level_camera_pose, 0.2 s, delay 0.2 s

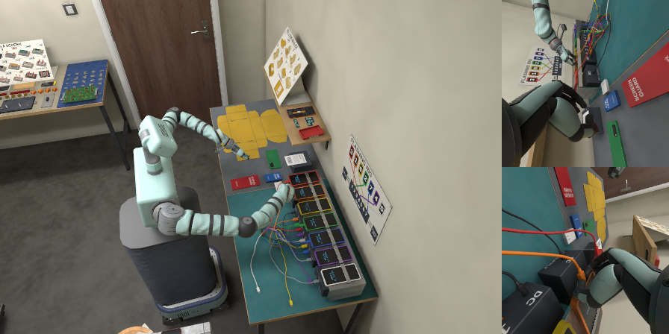R 170 1507 1145, 51 86 10, -23 2 97, 3, tips 16 28 90, 15 49 92, 5 38 53. L -75 1491 1407, 53 81 27, -64 17 75, 7, tips 15 -25 90, 15 -54 91, 6 -37 62. Base. Camera 1635, -3 75 67, 100 3 0
R543877536551586510477502597003t500500500i500500500m500500500 L481873602553581527436517575007t500500500i500500500m500500500 B500500500

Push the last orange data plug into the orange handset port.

R542877536551586510477502597006t501498500i500502500 L481873602553581527436517575008t501500500
